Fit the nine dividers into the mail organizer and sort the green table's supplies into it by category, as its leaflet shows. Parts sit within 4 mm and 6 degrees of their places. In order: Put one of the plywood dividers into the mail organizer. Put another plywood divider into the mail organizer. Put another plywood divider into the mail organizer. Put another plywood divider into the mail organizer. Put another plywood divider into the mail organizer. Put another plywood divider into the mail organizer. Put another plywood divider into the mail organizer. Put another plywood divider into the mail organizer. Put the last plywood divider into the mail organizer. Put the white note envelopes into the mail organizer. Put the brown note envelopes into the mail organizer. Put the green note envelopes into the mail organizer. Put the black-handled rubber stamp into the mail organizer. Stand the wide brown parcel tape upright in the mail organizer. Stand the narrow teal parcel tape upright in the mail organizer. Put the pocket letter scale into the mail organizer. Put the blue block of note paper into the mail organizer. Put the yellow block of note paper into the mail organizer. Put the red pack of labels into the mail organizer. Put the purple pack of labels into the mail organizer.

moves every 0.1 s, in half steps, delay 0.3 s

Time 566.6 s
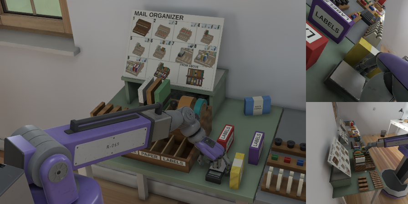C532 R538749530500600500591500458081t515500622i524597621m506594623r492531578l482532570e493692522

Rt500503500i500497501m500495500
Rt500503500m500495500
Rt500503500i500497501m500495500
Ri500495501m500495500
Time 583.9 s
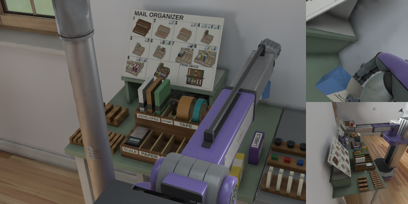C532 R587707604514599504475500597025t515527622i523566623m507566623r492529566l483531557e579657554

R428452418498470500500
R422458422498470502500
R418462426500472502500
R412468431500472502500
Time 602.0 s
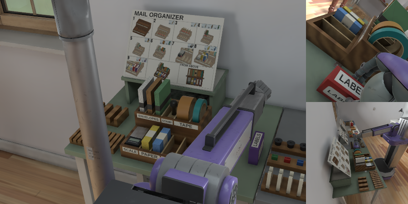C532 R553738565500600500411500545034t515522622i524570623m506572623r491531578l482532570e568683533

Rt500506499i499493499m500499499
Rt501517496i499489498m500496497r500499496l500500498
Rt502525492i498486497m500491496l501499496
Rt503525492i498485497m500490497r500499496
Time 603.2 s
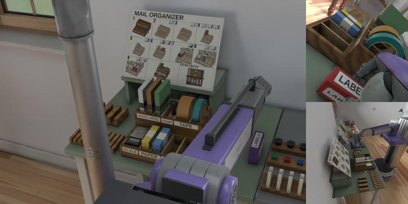C532 R552730563500600500411500545029t515524622i523568623m506568622r492529569l484531559e567676532

R435424450504498502500
R424436456504498504500
R414448465502498506500
R405458477502496506500t503523492r500500497
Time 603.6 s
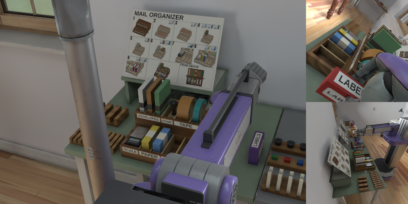C532 R542712555500600503410499544029t515524622i525568623m506569622r492528566l484531557e558661521

R398476493502496508500
R398496507502496508500
R407526519500496508500
R423552526498498506500
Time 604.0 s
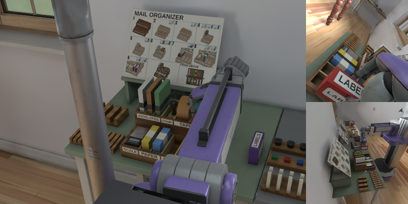C532 R521703550497600505410495542029t515524622i525568623m506569623r492528565l483531557e542655515

R449566523
R473568515
R492554506
R500536502
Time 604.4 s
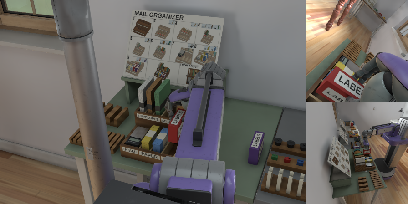C532 R504713554493600503409493541029t515524622i525568623m506569623r492528565l483531556e530663520

R502518498t504523492r500501498
R502506498500500500500
hold
hold
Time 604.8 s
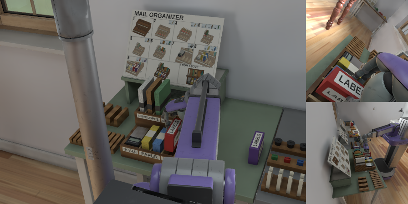C532 R503722555493600503409492541029t515524622i525568623m506569623r492528565l483531556e529671521

hold
R502508498500504500500
R502518500500506500500
R502526498
R502532498500502500500
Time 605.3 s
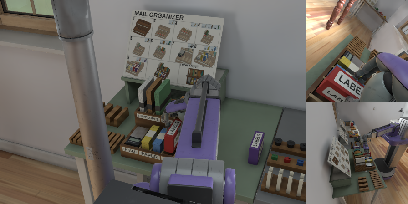C532 R503722555493600503409492541029t516524622i525568623m506569623r492529564l483531556e529672521

R502534498
R500532498
R500528498
R502522498
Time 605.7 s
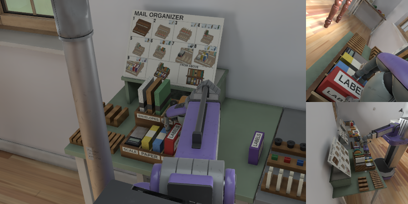C532 R503729556493600503410492544029t516524622i525568623m506569623r492529564l483531556e529677521

R502512498
hold
hold
Rt503517495i498488497m499492497
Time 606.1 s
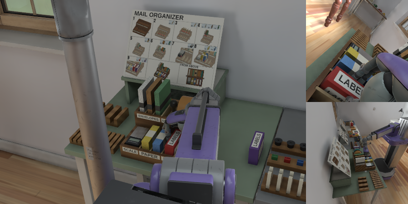C532 R503735556493600503410492544029t516524622i525568623m506569623r492529564l483531556e529682521

R502496498t501506499i499496499m500497499r500500499l500500501
Rt500499500i500501500m500501500r500500501l500500501
Rr499500500l501500500
Ri500501500m500501500r500500499l501500500
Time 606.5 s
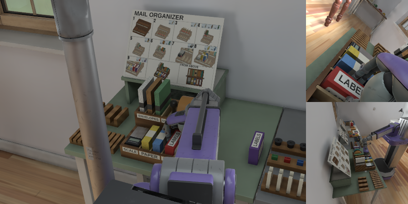C532 R503735556493600503410493544030t516523622i524568623m506569622r492529564l483531556e529682521

R500494498t500500499i500501500m500501500r500500499
R500482498t500498500i500503500m500503500
R504466498t500498500r500500501l500500501
R518452495t500496500i500505500m500505500r500500503l500499503
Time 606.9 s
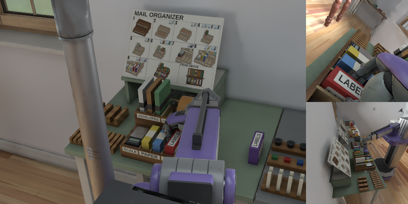C532 R503735556493600503410493544034t516522622i524571623m506571623r492529565l483531556e529681521

R538448492t500496500i499506500m500505500r499501506l499500508
R567454490t500498500l500500506
R591466487498498498500i500502499l499502509
R603478487r500501503
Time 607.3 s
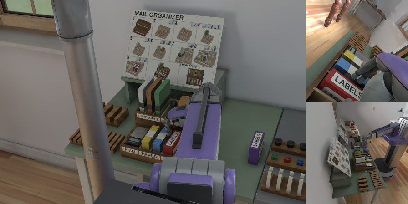C532 R507726555493600503410493544043t516518622i524576623m506576623r492529568l483530560e532674520

R607486488498498498500r500501503
R607492490496498496500r500501503l501501504
R609496490r499501503l501501502
R611502492498498496500l501501502
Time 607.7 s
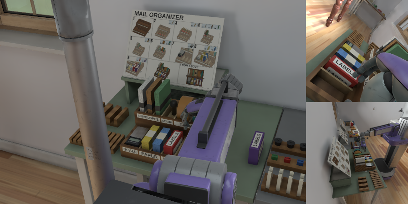C532 R527721552494600503410494543045t516518622i524578623m506578623r492531574l481532568e548670519

R610504494498498496500r500500502
R608510496498498496500
R606514496498498494500
R604520498
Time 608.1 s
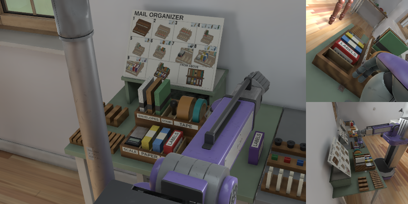C532 R550721551496600501409496542045t516518622i524578622m506578623r491532578l482532570e567669520

R594526499498498496500
R578532500
R558534499
R532530500
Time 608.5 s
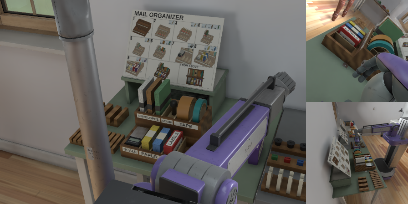C532 R572725551498600500409499541046t516518622i524578622m506578623r492531579l482533570e585672522

R514524499
hold
R500502498
hold
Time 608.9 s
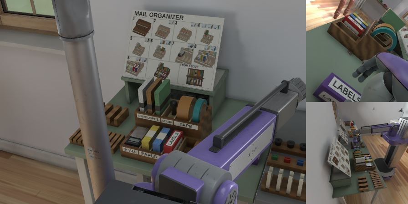C532 R580732551499600500408499540046t516518622i524578622m506578623r492531579l482533570e592678523

hold
hold
hold
R498498500
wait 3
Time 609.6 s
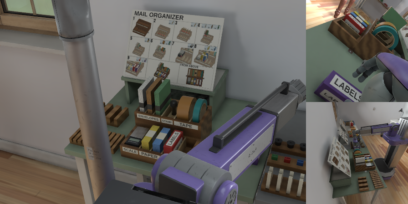C532 R580732551500600500409500540046t516518622i524578622m506578623r492531579l482533570e592678523

R500510498
R500522498
R500526498500500498500
R500524498t499501500i499498500m500499500
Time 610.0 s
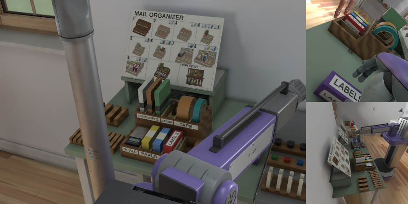C532 R580733551500600500409500540046t516518622i524578622m506578623r492531579l482533570e592679523

R500516498t499504500i499495500m500495500
hold
R500500498t500504500i500496500m500495500
Rt500503500m500495500
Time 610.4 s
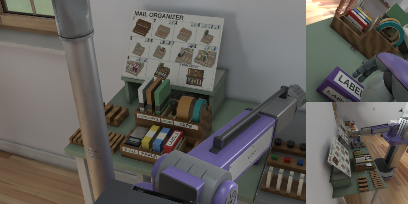C532 R580738551500600500408500540042t515519622i523576622m506576623r492531579l482533570e592683523

Rt500503500i500497500m500495500
Rt500504500m500501500
Rt500499500m500501500
Rt500501500i500502501m500498500
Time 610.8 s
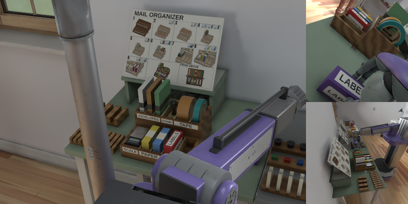C532 R580738551500600500409500540034t515523622i523572622m506571623r492531579l482533570e592683523

Rt501509498i500497500m500493499r500499498l500499499
Rt502519495i499493499m499489497r500499496l501499496
Rt502524492i499489498m499486495r500499496
Rr500499496l502500496
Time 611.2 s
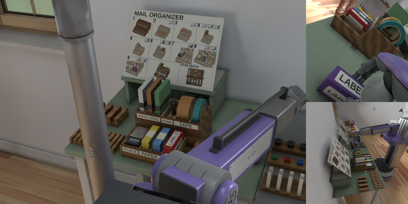C532 R580738551500600500409500540033t515524622i523572623m507571623r492531578l482532570e592683523

R498496498t502523492i499489498m500485495r500499496l502500496
R496480496r500499496l501500496
R490462493r500499496l501499496
R469446482m499486495r500499496l500499496
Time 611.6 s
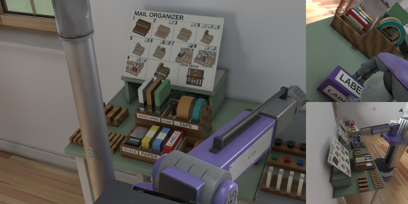C532 R580738551500600500408500540029t515526622i523570623m506570623r492530573l483532564e592683523

R445440471i499490498r500499496l500500496
R428442466500500502500r500499496
R417446470502500504500r500500496l500500498
R409454475502502504500
